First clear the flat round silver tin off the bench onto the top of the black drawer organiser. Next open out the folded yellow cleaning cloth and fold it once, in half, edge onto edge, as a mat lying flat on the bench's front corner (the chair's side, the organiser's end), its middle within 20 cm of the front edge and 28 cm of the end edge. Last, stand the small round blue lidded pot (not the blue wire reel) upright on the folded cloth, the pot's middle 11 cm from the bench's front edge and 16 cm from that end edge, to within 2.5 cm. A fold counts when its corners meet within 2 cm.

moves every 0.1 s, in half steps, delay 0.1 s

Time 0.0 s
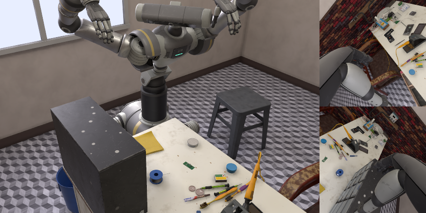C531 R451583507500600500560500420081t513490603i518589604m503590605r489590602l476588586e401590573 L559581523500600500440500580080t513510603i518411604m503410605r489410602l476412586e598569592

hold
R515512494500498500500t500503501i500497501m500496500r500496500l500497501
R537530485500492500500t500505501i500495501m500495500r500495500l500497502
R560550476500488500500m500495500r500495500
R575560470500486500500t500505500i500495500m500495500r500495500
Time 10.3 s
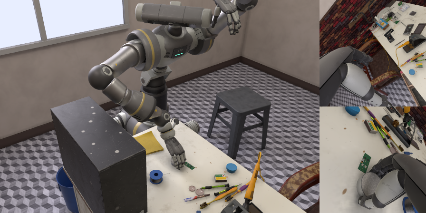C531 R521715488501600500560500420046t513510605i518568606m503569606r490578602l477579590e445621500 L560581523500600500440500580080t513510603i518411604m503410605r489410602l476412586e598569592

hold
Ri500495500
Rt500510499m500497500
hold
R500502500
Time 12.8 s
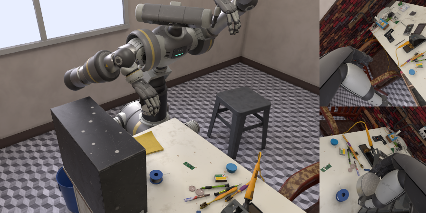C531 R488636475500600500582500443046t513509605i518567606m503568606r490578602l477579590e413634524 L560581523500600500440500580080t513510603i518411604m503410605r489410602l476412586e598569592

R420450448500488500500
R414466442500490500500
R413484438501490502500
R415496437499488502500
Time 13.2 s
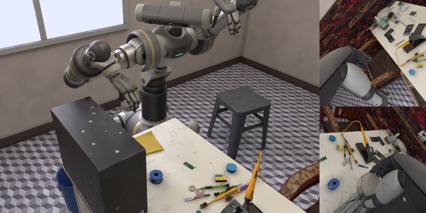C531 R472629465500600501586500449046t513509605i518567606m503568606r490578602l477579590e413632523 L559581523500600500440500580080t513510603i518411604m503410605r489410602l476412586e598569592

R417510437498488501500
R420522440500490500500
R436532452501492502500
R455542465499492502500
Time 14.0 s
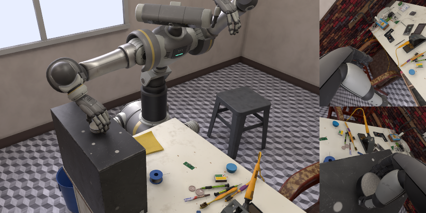C531 R450640449500600501592500460046t513509605i518567606m503568606r490578602l477579590e413630523 L559581523500600500440500580080t513510603i518411604m503410605r489410602l476412586e598569592

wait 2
Rt500507500i500496500m500497500
Rt500503500i500498500m500499500
Rt500499500i500501500m500501500
Rr500501500l500501500
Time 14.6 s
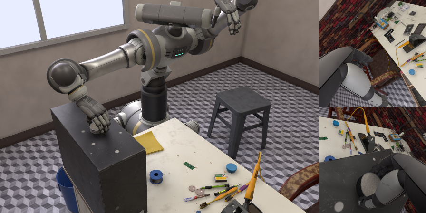C531 R450640449500600501592500460047t513508605i518567606m503568606r490578602l477579590e413631523 L559581523500600500440500580080t513510603i518411604m503410605r489410602l476412586e598569592

Ri500501500m500501500r500502500
Rt500499500i500501500m500502500
Rt500497500i500503500m500504500r500503500l500503499
Rt500494500i500507500m500508500r500506500l500504498
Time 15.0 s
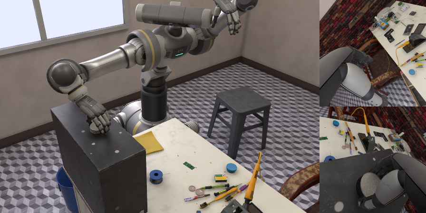C531 R450640449500600501592500460051t513507605i518569606m503571606r490580602l477581589e413631523 L559581523500600500440500580080t513510603i518411604m503410605r489410602l476412586e598569592

Rt500491500i500511499m500509499r500508500l500504498
Rm500508499r500507500l500502499
Rt500497500i499504499m500504499r500503500l499500500
Rm500501500l500498501
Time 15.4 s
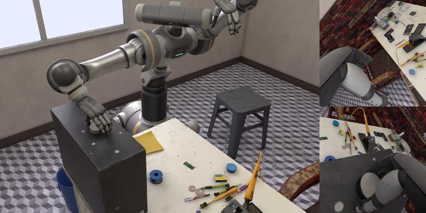C531 R450640449500600501592500460069t513498605i518580605m503581605r489588603l477583589e413631523 L560581523500600500440500580080t513510603i518411604m503410605r489410602l476412586e598569592

Rr500498500l500498501
hold
Rr500497500
Rr500497500
Rm500499500
R500498500r500497500 L500498500
R499486502498500499500e495486506 L495484506498500499500e499506490
R497466505r500497500e491460513 L491464511e492508479
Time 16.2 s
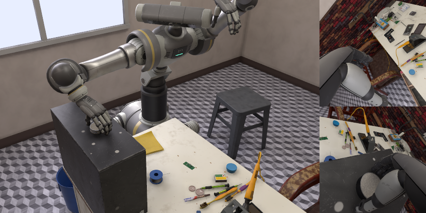C531 R450640449500600501592500460068t513498605i517579605m503580605r490583602l477581589e413631523 L560580523500600500440500580080t513510603i518411604m503410605r489410602l476412586e598569592

R498448507498498499500e486428517 L491448513498500499500e481506478
R497448505e483406522 L496450507e477504479
R499462498e484386525 L503464497e478498488
R503476495502502501500e491374526 L507476490502500501500e480490502
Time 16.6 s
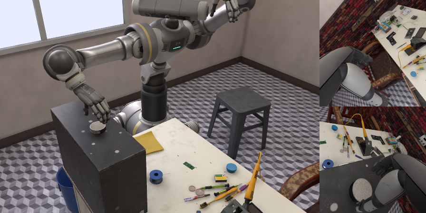C531 R450629450501600499592499461068t513499605i517579605m503579605r490581602l477581589e411617526 L558569525501600498440502580080t513510603i518411604m503410605r489410602l476412586e595570588

R503490495e501402516 L509490489502500501500e487492506
R503504497502500501500e505458503 L507506490502500501500
R504512493
hold
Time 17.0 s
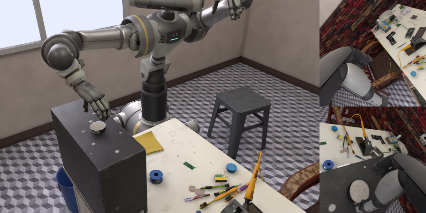C531 R450629449499600501592501461068t513499605i517579605m503579605r490581602l477581589e411598529 L560569522499600501440499580080t513510603i518411604m503410605r489410602l476412586e592570588

hold
hold
R526488526t500502500i500496500m500497500r500497500l500497501 L498522509500510500500t500497501i500503501m500503500r500504500l500502501e520508511
R557484546t500505500i500492500m500493500r500494500l500494502 L502552508500522500500t500494501i500507501m500507500r500507500l500505503e543522521
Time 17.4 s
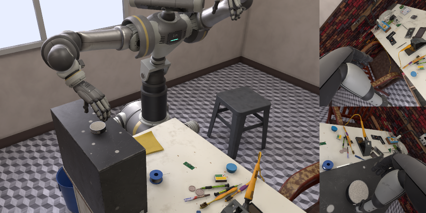C531 R452627451500600501592500461067t513499605i517578605m503579605r490580602l477580590e410599530 L559570523500600500442500582080t513510603i518412604m503411605r489411602l477413586e594570589

R575480564t500508500i500490500m500491500r500491500l500492502 L503566518500530500500t500491501i500509501m500510500r500509500l500507504e556522534
R575486572t500510500i500489500m500489500r500490500l500491501 L500572523500534500500t500489500i500510500m500511500r500510500l500507503e556518542
R575494572t500510500i500489500m500489500r500489500l500490501 L498580521500536500500t500489500i500510500m500511500r500511500l500508503e555528540
R575498572500500500500t500509500i500489500m500489500r500489500l500489500 L499584519500536500500t500489500i500510500m500511500r500511500l500508502e553546531
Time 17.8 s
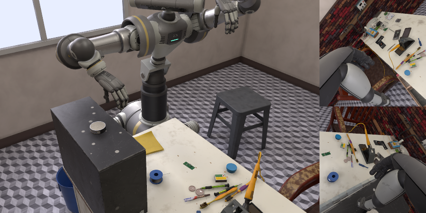C531 R466624463500600500592500461047t513508605i517567605m503568606r490570602l477570592e408610531 L559583527500600500460500592063t513499605i518423606m503423605r490422602l477421590e603573595

R576498574t500509500i500495500m500495500r500489500l500494500 L500584521501536502500t500489500i500510500m500511500r500511500l500509501e548558521
R576498574t500509500i500495500m500495500r500495500l500496500 L500582523501536502500t500489500i500511500m500511500r500511500l500510501
R575502572t500502499r500496500l500496500 L500582521500538500500t500489500i500511500m500511500r500511500l500510500
R575504572t500507498i500493499m500494499l500497500 L500582521500538500500t500490500i500506500m500505500l500511500e536578517
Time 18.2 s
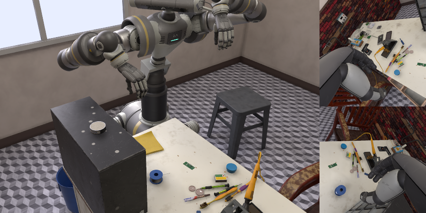C531 R485624480499600500592501461026t513519605i517557605m503559606r490559603l477561592e408615530 L559604532500600500490500600033t513484605i518438606m503438605r490438602l477434592e615589601

R574514574t500502500i500499500m500498500 L498584521500536500500t500497500i500505500m500505500r500505500l500505500
R569526574t500504500i500499500m500499500 L498584521500536500500t500497500i500504500m500504500r500504500l500505500
R557544569499500498500t500510498i500497499m500498499 L499582519500536500500t500498499i500503499m500501499
R546562564t499500500i500502500m500501500 L499584519500538500500t500491498i500506499m500502499l500502500
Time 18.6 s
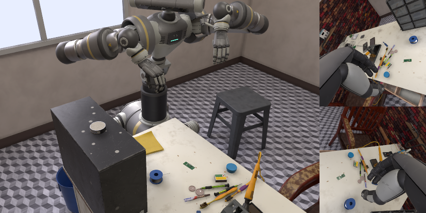C531 R498628494499600500592501461020t513523604i517555605m503556605r490557603l477559592e408609531 L559619536500600500514500599023t513479605i518443606m503443605r490443602l477441592e620601605

R532580551 L497586518500538500500t500498500i500501500m500501500
R518592541t500495501e502574501 L496584516502536499500t500496499i500502499
R505600532 L495584512502536499500t500503501i500498501m500500501e507552523
R497602526 L492584509500538500500e504550522
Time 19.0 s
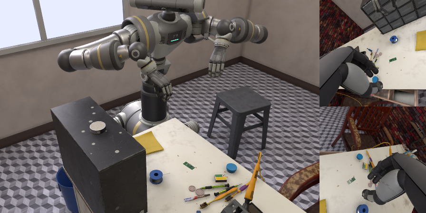C531 R504649505500600500592500460022t513522604i517557605m503557605r490557603l477559592e408623532 L558640540500600500544499590016t513474604i518446605m503444605r490444602l477442592e624618612

R494600523 L492584507498538501500i500498501e501550518
R492602521 L491586505500536500500m500501500
R489604520 L490586503500536500500
R485602519 L487586500500536500500
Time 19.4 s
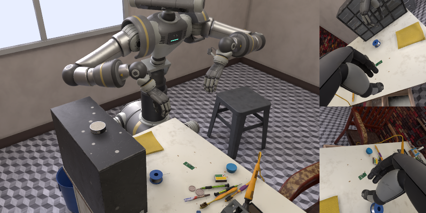C531 R503668510500600500592500460022t513522604i517557605m503557605r490557603l477559592e407637538 L556656541500600500564500577020t513477605i518444606m503444606r490444602l477442592e624626614

R481600522498500501500 L485584498500538500500
R478600523 L486586494500538500500
R473598520 L485584492500536500500
R472594519 L482582489499536498500
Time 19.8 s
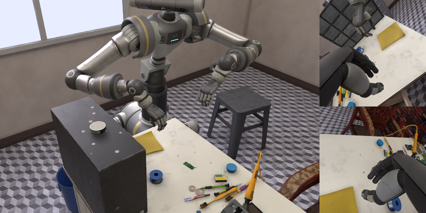C531 R498690514500600499592500460022t513522604i517557605m503557605r490557603l477559592e404649550 L553675540500600500583500556020t513477605i518444606m504445605r490444602l477442592e621636613

R475586515 L482574489499534498500e476530476
R480574510 L484566488500530500500e476524476
R485558504 L489552491500524500500
R490544501 L490540493500518500500
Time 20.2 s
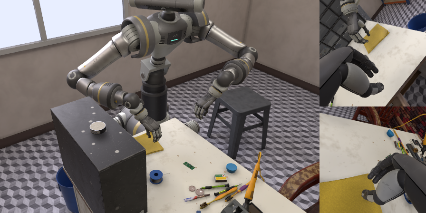C531 R493707517500600499592500461022t513522604i517557605m503557605r490557603l477559592e403654561 L550690537500600500594500535020t513477605i518444606m504445605r490444602l477442592e616643608

R496522499 L494522495500510500500
L499508498
R500500500
hold
hold
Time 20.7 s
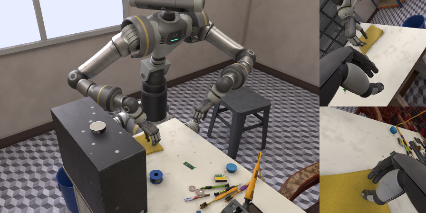C531 R492711517500600499592500461022t513522604i517557605m503557605r490557603l477559592e403656563 L549694537500600500596500529020t513477605i518444606m504445605r490444602l477442592e614646606

R500506500 L500500500
R500510500
hold
R500498500
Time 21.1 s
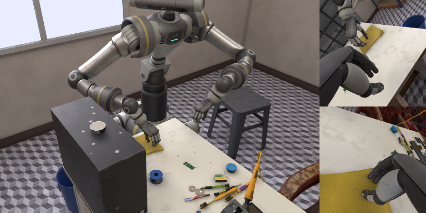C531 R492713517500600499592500461022t513522604i517557605m503557605r490557603l477559592e403656563 L549694537500600500596500529020t513477605i518444606m504445605r490444602l477442592e614646606

R500498500
R502502499
R512504497500496500500
R524504495500490500500
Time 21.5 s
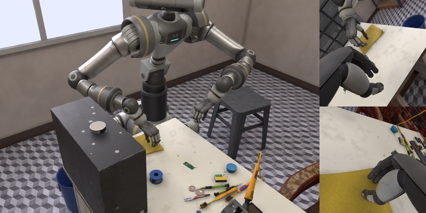C531 R493713517500600499592500461022t513522604i517557605m503557605r490557603l477559592e404657562 L549694537500600500596500529020t513477605i518444606m504445605r490444602l477442592e614646606

R532504495500480500500
R536504494500472500500
R540502493502468499500
R540502493502468499500
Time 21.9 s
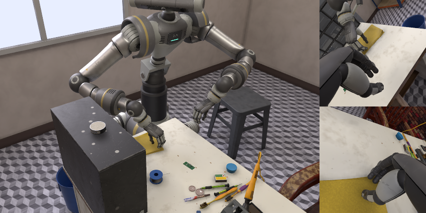C531 R500714516500600499597500476022t513522604i517557605m503557605r490557603l477559592e408657552 L549694537500600500596500529020t513477605i518444606m504445605r490444602l477442592e614646606

R540504493500468500500
R536504494500470500500
R532504495502474499500
R524504495502480499500
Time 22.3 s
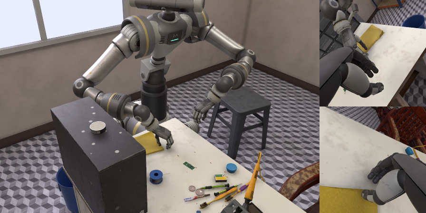C531 R507714514500600500600500497022t513522604i517557605m503557605r490557603l477559592e414658545 L549694537500600500596500529020t513477605i518444606m504445605r490444602l477442592e614646606

R514502498500490500500
R504502499
hold
hold
